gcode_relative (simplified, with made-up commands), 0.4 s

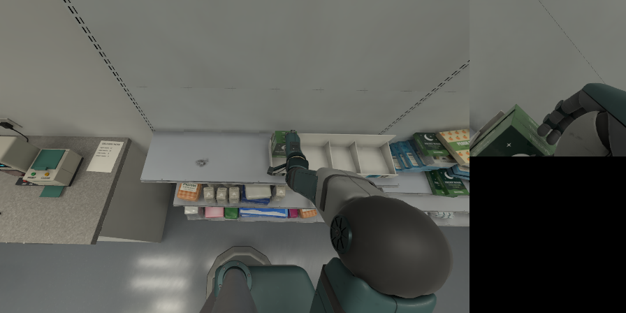R 162 640 253, 14 51 -85, 9 84 53, 24, tips 15 27 124, 21 67 125, 4 67 125. Base. Head 90 62. Camera -60 238 890, 0 47 -88, 100 0 0

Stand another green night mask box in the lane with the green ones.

G91 G1 X3.1 Y-61.1 Z35.6 A-9.1 B2.7 C-2.1 S24.8
